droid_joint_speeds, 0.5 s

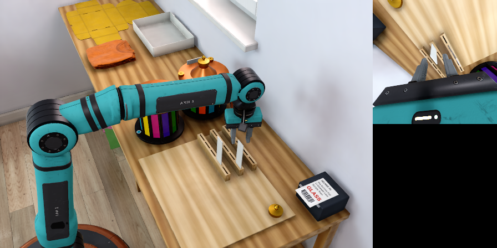R joints 15 6 90 1 84 -76, 699 -169 189, 0 1 -100, -87 49 1, 38. Camera 84 -806 1072, 39 62 -68, 83 -56 -3

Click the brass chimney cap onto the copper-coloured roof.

[0.33, 0.18, -0.05, 0.00, -0.12, -0.46, 0.65]
